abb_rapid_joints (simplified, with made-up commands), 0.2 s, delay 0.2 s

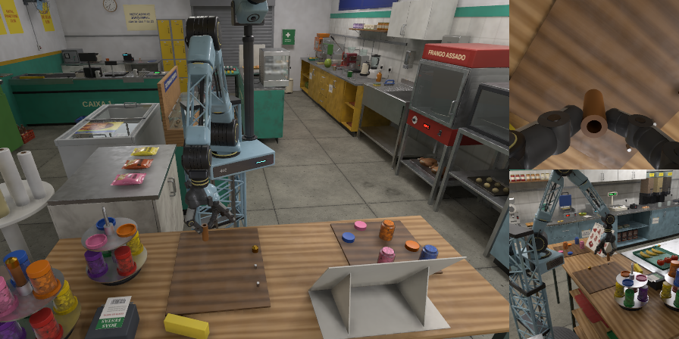R joints 36 21 5 125 -3 34 -130, 496 -268 219, 0 0 -100, -19 98 0, 17, tips 0 -21 175, 30 101 174, 0 19 177, -30 104 172. Torso joints 649. Base. Camera 1375 -521 899, -79 42 -45, 47 88 0
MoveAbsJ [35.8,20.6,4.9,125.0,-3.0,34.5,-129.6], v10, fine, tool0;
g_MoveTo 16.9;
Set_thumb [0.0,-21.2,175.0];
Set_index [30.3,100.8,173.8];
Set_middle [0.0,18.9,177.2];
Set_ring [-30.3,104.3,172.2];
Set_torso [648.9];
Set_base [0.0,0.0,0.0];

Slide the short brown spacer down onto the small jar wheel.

MoveAbsJ [47.1,17.5,2.9,120.7,-1.9,41.9,-143.7], v400, fine, tool0;
g_MoveTo 2.2;
Set_thumb [0.0,-10.3,170.6];
Set_index [30.3,94.3,176.8];
Set_middle [0.0,1.0,170.4];
Set_ring [-30.3,99.0,174.8];
